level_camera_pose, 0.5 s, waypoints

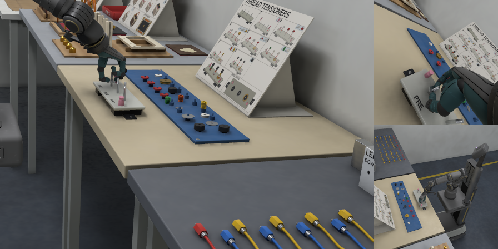R -166 433 1644, 4 100 3, 80 -5 60, 7, tips 14 25 90, 15 51 92, 6 37 57. Base. Camera 470, 3 31 95, 100 -8 0
R459608661504600503580495560007t500500500i500500500m500500500 B500500500

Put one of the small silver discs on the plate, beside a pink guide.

R459611661504600503580495560003t500502499i500496498 B500500499
